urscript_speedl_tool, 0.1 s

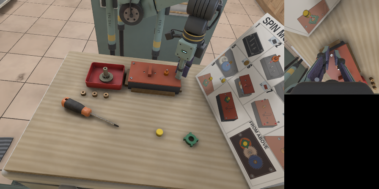R 170 436 462, 0 100 0, -56 0 -83, 14. Base. Camera 516, 5 78 63, 100 -7 0

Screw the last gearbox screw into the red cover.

speedl(in_tool([-0.002, -0.012, 0.000, 0.00, 0.00, -2.24]), a=5)
rq_move(225)
set_base([0.000, 0.000, 0.00])
